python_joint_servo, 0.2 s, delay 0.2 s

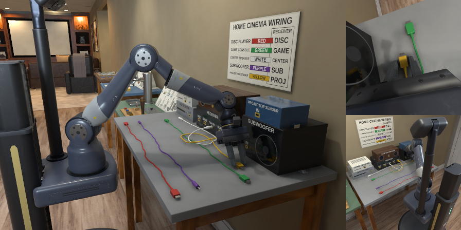R joints 24 48 66 -31 58 81, 558 -326 19, 0 -48 -88, -100 0 1, 33. Torso joints 378. Base. Camera 31 -1000 420, 36 89 -26, 93 -38 -1
arm.servo_j([0.416, 0.833, 1.157, -0.542, 1.011, 1.411])
arm.gripper.move(0.033)
torso.move(0.378)
base.move(0.000, 0.000, 0.000)

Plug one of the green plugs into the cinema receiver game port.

arm.servo_j([0.445, 0.786, 1.171, -0.540, 1.019, 1.372])
